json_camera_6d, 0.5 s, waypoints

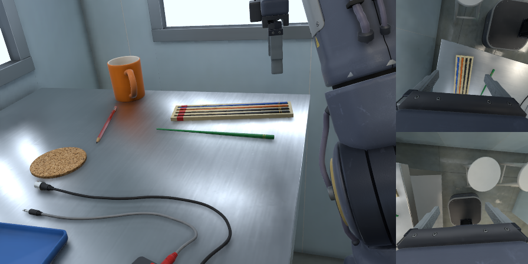R 436 -142 651, 9 89 45, 99 -2 -17, 110. L 154 -148 755, 12 89 45, -12 46 -88, 110. Camera 340, -9 -89 -45
{"right": {"position": [0.436, -0.142, 0.651], "rotation": [0.143, -0.462, 0.875, 0.985, -0.018, -0.170], "gripper": 0.110}, "left": {"position": [0.154, -0.148, 0.755], "rotation": [0.985, -0.053, -0.162, -0.120, 0.461, -0.879], "gripper": 0.110}}

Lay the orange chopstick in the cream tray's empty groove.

{"done": true}
